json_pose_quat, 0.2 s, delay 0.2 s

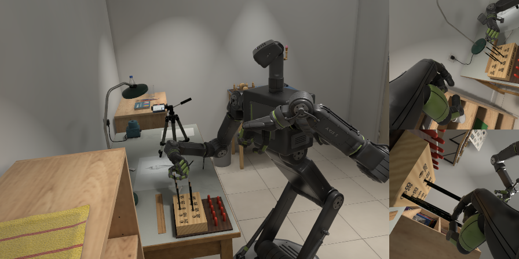R 481 -142 162, 77 59 -24, -61 79 -1, 0, tips 18 36 106, 20 53 108, 7 45 63, -10 43 56, -22 41 51. L 391 274 417, 34 -12 -93, -41 88 -26, 10, tips 18 -29 106, 18 -64 108, 7 -44 74, -10 -40 66, -21 -39 60. Base. Camera 952 1002 837, -43 -83 -34, -87 48 -8
{"right": {"position": [0.481, -0.142, 0.162], "rotation": [0.584, -0.258, 0.744, 0.197], "gripper": 0.000, "thumb": [0.018, 0.036, 0.106], "index": [0.020, 0.053, 0.108], "middle": [0.007, 0.045, 0.063], "ring": [-0.010, 0.043, 0.056], "little": [-0.022, 0.041, 0.051]}, "left": {"position": [0.391, 0.274, 0.417], "rotation": [0.152, -0.228, 0.957, -0.100], "gripper": 0.010, "thumb": [0.018, -0.029, 0.106], "index": [0.018, -0.064, 0.108], "middle": [0.007, -0.044, 0.074], "ring": [-0.010, -0.040, 0.066], "little": [-0.021, -0.039, 0.060]}, "base": [0.000, 0.000, 0.000]}

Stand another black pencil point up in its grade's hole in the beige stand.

{"right": {"gripper": 0.010, "thumb": [0.017, 0.029, 0.106], "index": [0.018, 0.065, 0.108], "middle": [0.007, 0.043, 0.071], "ring": [-0.010, 0.041, 0.061], "little": [-0.022, 0.040, 0.056]}, "left": {"rotation": [0.153, -0.228, 0.957, -0.100], "index": [0.018, -0.064, 0.107], "middle": [0.006, -0.043, 0.074]}}
